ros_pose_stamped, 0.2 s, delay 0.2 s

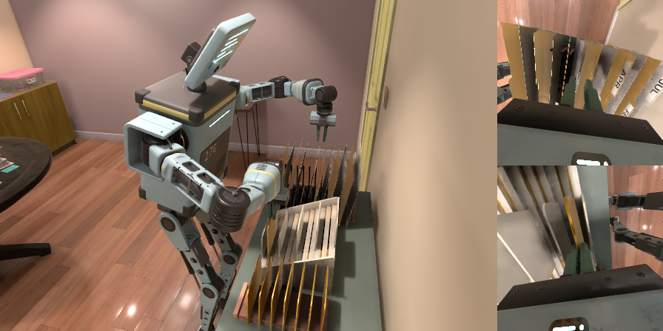R 342 -70 910, 0 0 -100, -99 -10 0, 4. L 437 373 1046, -4 0 -100, 100 9 -4, 17. Base. Camera 647 -994 1686, -34 80 -49, 93 36 -5
right_pose: {position: {x: 0.3421, y: -0.0702, z: 0.9102}, orientation: {x: -0.742, y: 0.670, z: 0.001, w: 0.000}}
right_gripper: {position: 0.0039}
left_pose: {position: {x: 0.4372, y: 0.3731, z: 1.0460}, orientation: {x: -0.676, y: -0.737, z: 0.015, w: 0.014}}
left_gripper: {position: 0.0166}
base: {forward: 0.0000, left: 0.0000, turn_left: 0.000}

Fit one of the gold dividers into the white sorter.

right_pose: {position: {x: 0.3421, y: -0.0707, z: 0.8991}, orientation: {x: -0.742, y: 0.670, z: 0.000, w: 0.002}}
right_gripper: {position: 0.0000}
left_pose: {position: {x: 0.4373, y: 0.3731, z: 1.0460}, orientation: {x: -0.676, y: -0.737, z: 0.015, w: 0.014}}
